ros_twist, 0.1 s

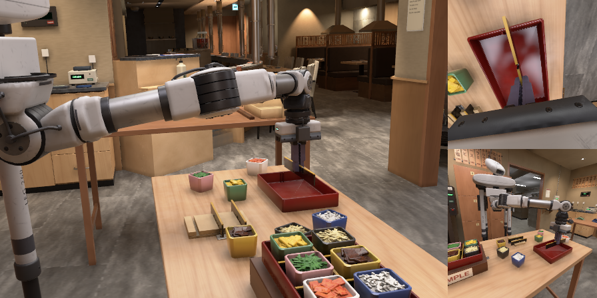R 800 327 76, 2 -4 -100, 97 24 1, 3. Base. Camera 631 -796 405, -3 97 -24, 100 2 -3

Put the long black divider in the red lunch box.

twist: {linear: {x: -0.022, y: -0.038, z: -0.002}, angular: {x: 0.00, y: 0.00, z: 0.00}}
gripper: {position: 0.000}
cmd_vel: {linear: {x: 0.000, y: 0.000}, angular: {z: 0.00}}
